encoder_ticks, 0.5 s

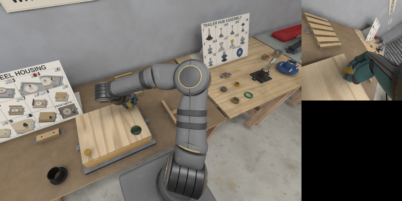R joints 40 46 75 114 -79 88 135, 450 40 905, 0 0 -100, 36 -93 0, 18, tips 14 23 104, 19 54 105, 4 53 105. Torso joints 517. Base. Camera 9 128 1484, 57 -26 -78, -41 -91 0
2498,2566,2901,3350,1145,3046,3586,18,14,23,104,19,54,105,4,53,105,517,0,0,2048

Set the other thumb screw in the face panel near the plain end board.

2698,2546,3019,3506,1001,2844,3328,30,13,16,105,19,61,106,4,60,105,517,0,0,2048
